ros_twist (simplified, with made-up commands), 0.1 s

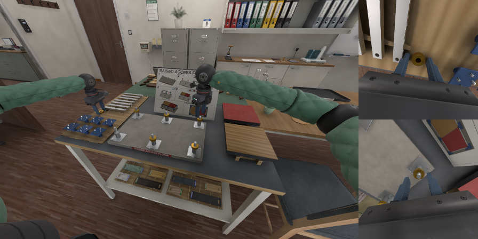R 707 25 87, 0 0 -100, 85 -53 0, 42. L 718 703 1, 0 0 -100, -100 1 0, 42. Base. Camera 147 23 454, 78 17 -60, 21 -98 0

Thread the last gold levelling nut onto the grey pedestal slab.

right_twist: {linear: {x: 0.000, y: 0.000, z: 0.000}, angular: {x: 0.00, y: 0.00, z: 0.00}}
right_gripper: {position: 0.042}
left_twist: {linear: {x: 0.002, y: -0.010, z: 0.001}, angular: {x: 0.00, y: 0.00, z: 0.00}}
left_gripper: {position: 0.042}
cmd_vel: {linear: {x: 0.000, y: 0.000}, angular: {z: 0.00}}
